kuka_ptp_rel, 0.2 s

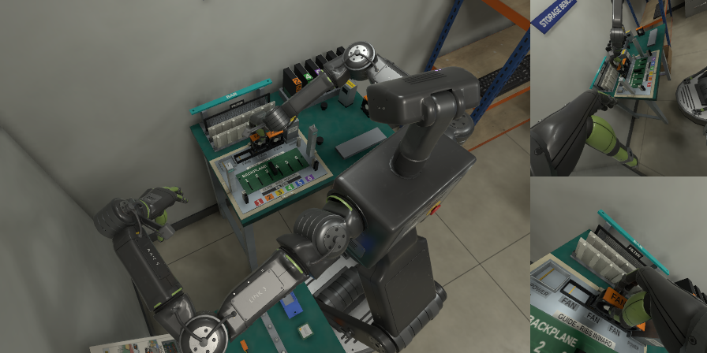R joints 93 6 -119 85 -126 66 -75, 544 15 63, 1 0 -100, 99 -16 1, 19, tips 15 30 124, 24 64 125, 6 64 125, -10 42 56, -22 42 51. L joints 136 97 -116 98 -61 89 127, 346 447 270, -1 -1 -100, -49 87 -1, 96, tips 15 12 123, 21 -106 124, 4 -106 125, -13 -107 122, -28 -104 102. Torso joints 464. Base. Camera -139 502 1136, 42 -31 -85, -63 -78 -2

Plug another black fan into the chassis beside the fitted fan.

R: PTP_REL {A1 -0.78, A2 -0.15, A3 -0.30, A4 -0.52, A5 -0.65, A6 -0.37, A7 0.63}
R: GRIP(4.8)
